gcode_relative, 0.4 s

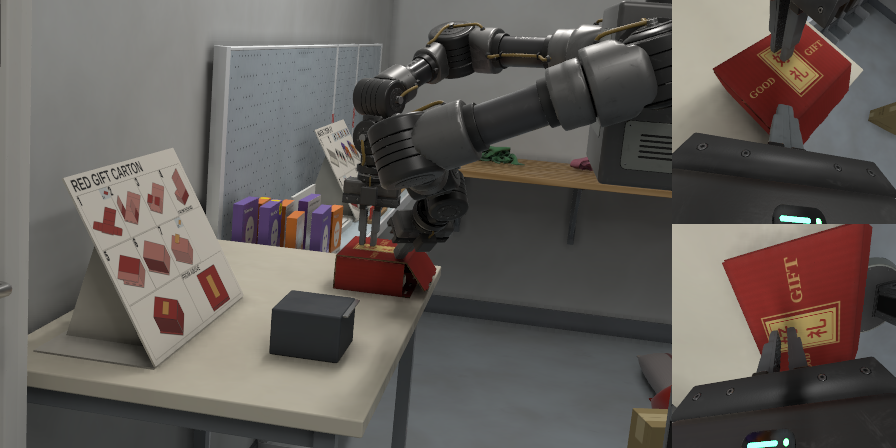R 534 -259 85, 0 0 -100, -100 2 0, 11. L 457 -181 85, 41 -61 -68, -83 -56 0, 0. Base. Camera 245 1699 506, 18 -96 -20, -98 -19 7

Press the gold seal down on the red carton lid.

T1 G91 G1 X0.1 Y-0.7 Z-4.9 A0.0 B0.2 C0.0 S11.2
